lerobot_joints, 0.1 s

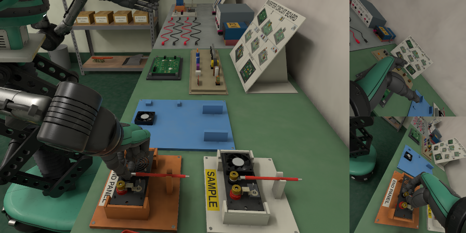R joints -37 62 46 78 109 -85 -95, 287 -579 57, 1 0 -100, 49 87 1, 3, tips 4 38 122, 24 53 126, 5 59 126, -10 43 56, -22 42 51. L joints 4 15 -23 144 6 -58 96, 447 10 268, 41 -89 -21, -88 -45 13, 96, tips 15 12 123, 21 -106 124, 4 -106 125, -13 -107 122, -28 -104 102. Torso joints 235. Camera 301 -926 399, 21 80 -56, 96 -27 -3
{"right_j1.pos": -37.1, "right_j2.pos": 62.3, "right_j3.pos": 45.6, "right_j4.pos": 78.3, "right_j5.pos": 109.2, "right_j6.pos": -85.3, "right_j7.pos": -94.7, "right_grip.pos": 3, "right_thumb_x.pos": 3.7, "right_thumb_y.pos": 38.5, "right_thumb_z.pos": 122.2, "right_index_x.pos": 24.3, "right_index_y.pos": 53.3, "right_index_z.pos": 125.6, "right_middle_x.pos": 5.1, "right_middle_y.pos": 58.7, "right_middle_z.pos": 125.7, "right_ring_x.pos": -9.7, "right_ring_y.pos": 42.6, "right_ring_z.pos": 56.1, "right_little_x.pos": -21.9, "right_little_y.pos": 42.2, "right_little_z.pos": 51.1, "left_j1.pos": 3.7, "left_j2.pos": 14.6, "left_j3.pos": -23.2, "left_j4.pos": 143.6, "left_j5.pos": 5.9, "left_j6.pos": -57.9, "left_j7.pos": 96.4, "left_grip.pos": 100, "left_thumb_x.pos": 15.0, "left_thumb_y.pos": 12.0, "left_thumb_z.pos": 123.1, "left_index_x.pos": 21.1, "left_index_y.pos": -105.6, "left_index_z.pos": 124.2, "left_middle_x.pos": 4.0, "left_middle_y.pos": -106.2, "left_middle_z.pos": 125.3, "left_ring_x.pos": -12.6, "left_ring_y.pos": -106.9, "left_ring_z.pos": 121.5, "left_little_x.pos": -28.1, "left_little_y.pos": -104.4, "left_little_z.pos": 102.2, "t1.pos": 234.7}

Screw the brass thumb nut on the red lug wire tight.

{"right_j1.pos": -36.9, "right_j2.pos": 62.6, "right_j3.pos": 45.3, "right_j4.pos": 78.2, "right_j5.pos": 109.2, "right_j6.pos": -85.1, "right_j7.pos": -94.7, "right_grip.pos": 5, "right_thumb_x.pos": 4.7, "right_thumb_y.pos": 37.0, "right_thumb_z.pos": 122.2, "right_index_x.pos": 24.3, "right_index_y.pos": 54.9, "right_index_z.pos": 125.0, "right_middle_x.pos": 5.1, "right_middle_y.pos": 60.5, "right_middle_z.pos": 125.6, "right_ring_x.pos": -9.9, "right_ring_y.pos": 42.0, "right_ring_z.pos": 56.3, "right_little_x.pos": -21.5, "right_little_y.pos": 42.3, "right_little_z.pos": 51.1, "left_j1.pos": 3.7, "left_j2.pos": 14.6, "left_j3.pos": -23.2, "left_j4.pos": 143.5, "left_j5.pos": 5.9, "left_j6.pos": -57.9, "left_j7.pos": 96.4, "left_grip.pos": 100, "left_thumb_x.pos": 15.0, "left_thumb_y.pos": 11.9, "left_thumb_z.pos": 123.1, "left_index_x.pos": 21.1, "left_index_y.pos": -105.6, "left_index_z.pos": 124.2, "left_middle_x.pos": 4.0, "left_middle_y.pos": -106.2, "left_middle_z.pos": 125.3, "left_ring_x.pos": -12.6, "left_ring_y.pos": -106.9, "left_ring_z.pos": 121.5, "left_little_x.pos": -28.1, "left_little_y.pos": -104.4, "left_little_z.pos": 102.2, "t1.pos": 234.7}
